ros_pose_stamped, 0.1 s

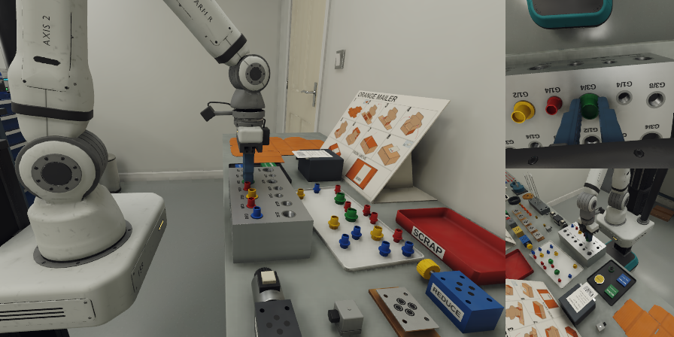R 388 93 894, 0 0 -100, -3 100 0, 19. Base. Camera 350 -456 1114, 8 94 -34, 100 -8 1
pose: {position: {x: 0.3876, y: 0.0933, z: 0.8941}, orientation: {x: 0.017, y: -1.000, z: 0.000, w: 0.002}}
gripper: {position: 0.0186}
base: {forward: 0.0000, left: 0.0000, turn_left: 0.000}

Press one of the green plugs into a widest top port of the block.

pose: {position: {x: 0.3876, y: 0.0934, z: 0.8929}, orientation: {x: 0.017, y: -1.000, z: 0.000, w: 0.002}}
gripper: {position: 0.0286}
